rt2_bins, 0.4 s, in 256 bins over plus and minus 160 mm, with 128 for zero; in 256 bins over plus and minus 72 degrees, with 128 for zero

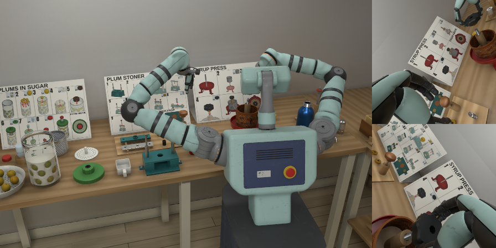R 562 -48 253, -1 0 -100, 85 53 -1, 46, tips 12 9 105, 18 68 105, 3 68 105. L 458 260 314, 0 0 -100, -94 35 -1, 42, tips 12 -12 104, 18 -67 105, 4 -66 106. Base. Camera -1122 438 1011, 87 -9 -48, -11 -99 0

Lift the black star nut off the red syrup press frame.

0 112 63 143 128 127 107 156 128 128 128 128 128 128 128 128 128 147 87 120 129 131 126 172 128 123 128 128 132 128 128 131 128 128 128 128
